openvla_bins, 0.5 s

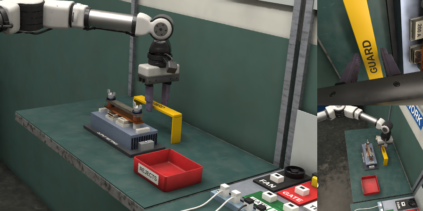R -5 1 1499, -6 95 30, -81 13 -57, 42. Camera 1310, 5 -95 -30

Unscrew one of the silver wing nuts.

123 107 120 128 128 128 97
